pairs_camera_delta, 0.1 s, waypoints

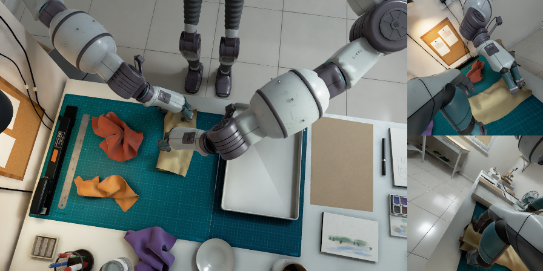R -107 -86 1085, 0 30 95, 97 23 -8, 53, tips 22 23 153, 30 94 155, 6 98 155. L -59 34 972, -5 28 96, 99 14 1, 87, tips 21 -5 153, 30 -111 155, 5 -112 155. Base. Camera 1038, 1 -29 -96

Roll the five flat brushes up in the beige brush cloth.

R: position x=-6 y=-2 z=+1 rotation rx=+0.5 ry=-0.7 rz=-2.3 grip=-1 thumb thumb_x=+0 thumb_y=+0 thumb_z=+0 index index_x=+0 index_y=+0 index_z=+0 middle middle_x=+0 middle_y=+0 middle_z=+0 | L: position x=-16 y=-3 z=+5 rotation rx=-0.5 ry=+0.5 rz=+0.3 grip=+3 thumb thumb_x=+0 thumb_y=+1 thumb_z=+0 index index_x=+0 index_y=-2 index_z=+0 middle middle_x=+0 middle_y=+0 middle_z=+0 | base forward=+0 left=+0 turn_left=+0.0
